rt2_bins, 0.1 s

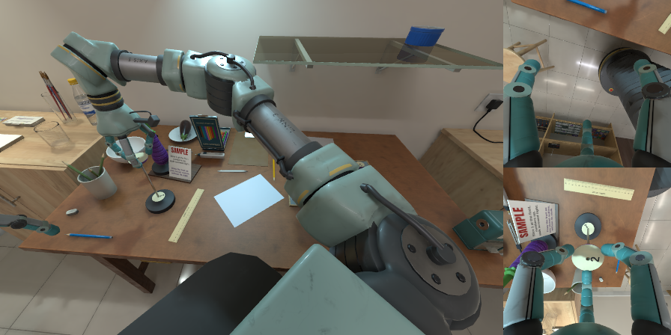R 600 -79 212, 0 0 -100, -24 97 0, 47, tips 0 -31 147, 28 16 146, -27 15 146. L 480 201 210, 0 0 -100, 0 -100 0, 142, tips 0 82 147, 71 -41 147, -71 -41 147. Base. Head -41 43. Camera 89 -54 548, 55 -48 -69, -66 -75 0

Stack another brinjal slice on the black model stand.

0 128 129 124 128 128 128 197 128 128 128 128 128 128 128 128 128 128 128 128 128 128 128 0 128 128 128 128 128 128 128 128 128 128 128 128 128 128
